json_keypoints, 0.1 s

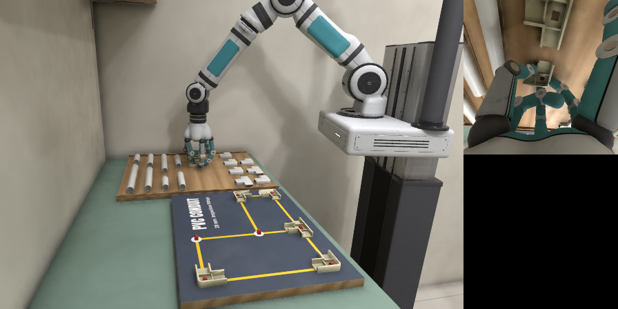R 598 -65 28, 0 0 -100, -85 53 0, 30, tips 0 -23 147, 111 -36 130, 14 19 146, -13 19 147, 20 6 93. Base. Camera 468 1034 387, 1 -96 -28, -100 -1 3
{"arm": {"points": [597.7, -64.9, 147.9, 618.8, -77.9, 27.9, 576.3, -51.5, 28.0], "thumb": [0.0, -22.8, 147.0], "index": [110.7, -36.2, 129.8], "middle": [13.8, 18.7, 146.4], "ring": [-13.4, 18.6, 146.5], "little": [19.7, 6.4, 93.1]}, "base": [0.0, 0.0, 0.000]}

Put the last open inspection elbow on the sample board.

{"arm": {"points": [597.8, -64.5, 153.9, 612.6, -73.7, 33.9, 582.6, -55.0, 33.9], "thumb": [0.0, -15.2, 144.0], "index": [111.6, -36.5, 128.9], "middle": [7.1, 11.9, 142.4], "ring": [-7.5, 12.0, 142.8], "little": [19.6, 6.4, 93.2]}, "base": [0.0, 0.1, 0.000]}
